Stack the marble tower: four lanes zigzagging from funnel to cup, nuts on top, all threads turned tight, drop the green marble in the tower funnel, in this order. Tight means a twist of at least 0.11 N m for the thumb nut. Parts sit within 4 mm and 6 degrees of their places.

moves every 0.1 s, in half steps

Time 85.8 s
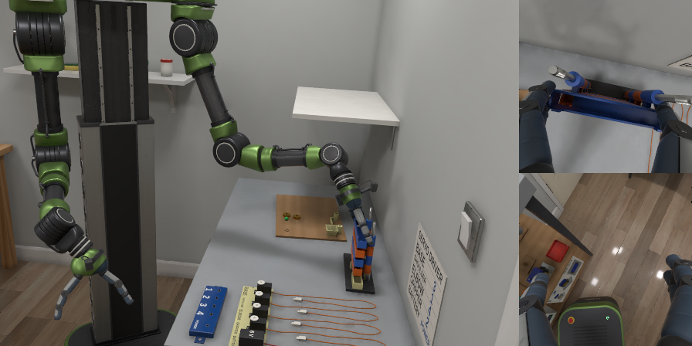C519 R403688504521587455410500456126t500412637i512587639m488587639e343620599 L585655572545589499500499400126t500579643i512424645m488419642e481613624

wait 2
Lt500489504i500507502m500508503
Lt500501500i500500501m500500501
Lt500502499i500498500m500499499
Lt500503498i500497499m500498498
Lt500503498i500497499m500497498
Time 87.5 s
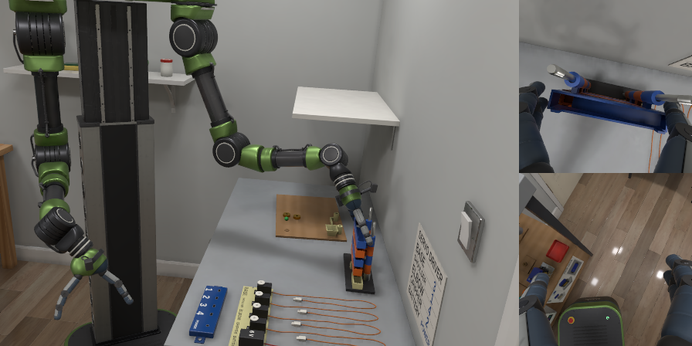C519 R403688504521587455410500456126t500412637i512587639m488587639e343620599 L585655572545589499500499400126t500590636i512414638m488413639e481613624

L497472501
L492454504499504497500
L479442513500508493500t500499501
L462452527496512488500
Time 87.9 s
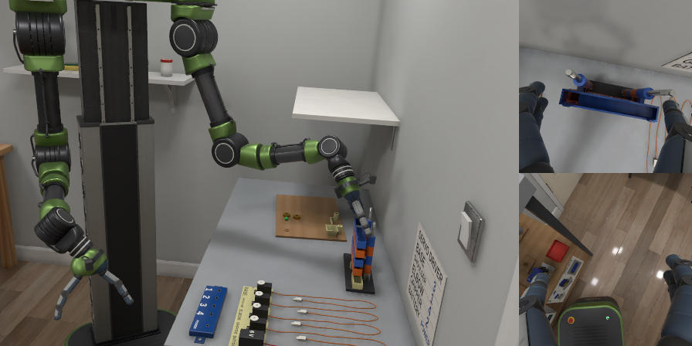C519 R403689504521587455410500456126t500412637i512587639m488587639e343620599 L583648573547588497497498400126t500589637i512413638m488413639e480614625

L448472544490514483500t500499500
L444492551485512483500
L450500548486506488500
L466502532492500494500
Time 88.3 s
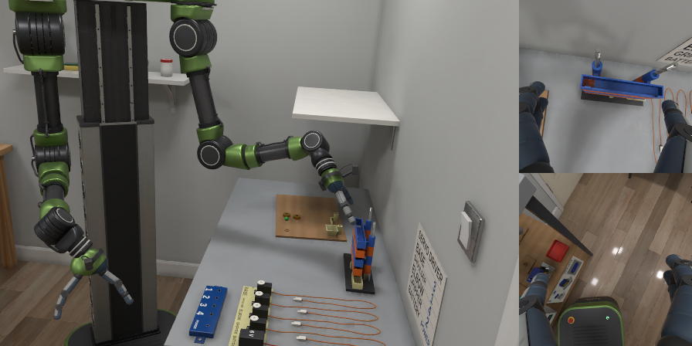C519 R403688504522587455410500456126t500412637i512587639m488587639e343620599 L574646581554583488491491401126t500588637i512413638m488413639e467618631

L482500516
hold
L498500503500500500500
hold
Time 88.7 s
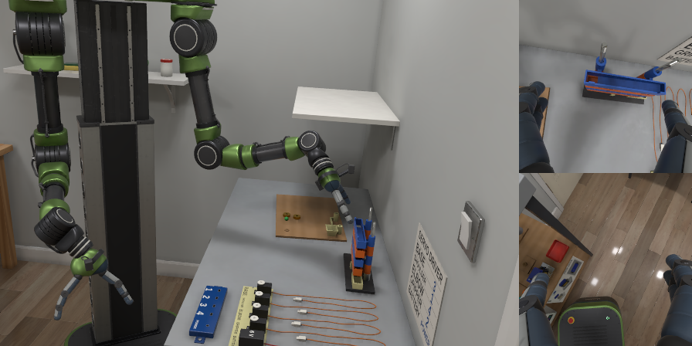C519 R403689504521587455410500456126t500412637i512587639m488587639e343620599 L573646582554583487491490401126t500588637i512413638m488413639e464619633

hold
L496496519499500497500t500493505i500507505m500508505
L494496537497500493500t500490507i500511507m500512507
L489500565495500487500t500490507i500511507m500512507
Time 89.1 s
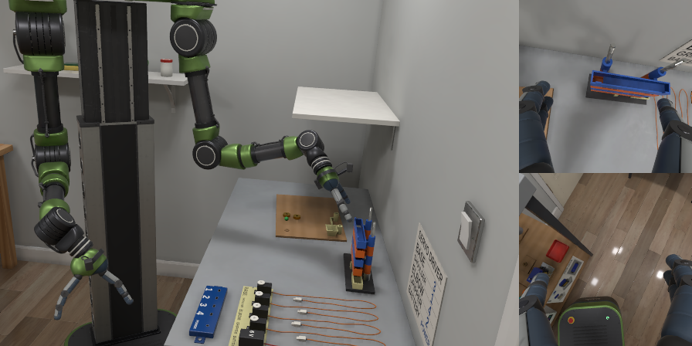C519 R403689504522587455410500456126t500412637i512587639m488587639e343620599 L573646586556581486491490401126t500581642i512420643m488421643e462619634

L486506588491500482500t500488505i500512505m500511505
L485520604491500482500t500487502i500512502m500510502
L489530609493498486500t500488501i500511501m500512501
L492542608499500494500t500488500i500512500m500512500
